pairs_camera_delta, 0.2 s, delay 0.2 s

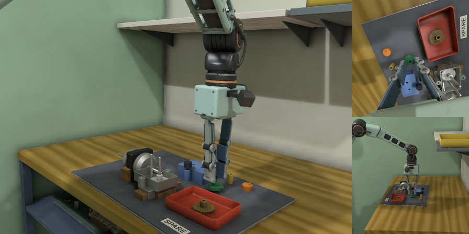R 86 114 666, -3 98 19, -73 11 -67, 25. Base. Camera 288, 3 -98 -19

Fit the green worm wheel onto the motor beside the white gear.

position x=+0 y=+10 z=+2
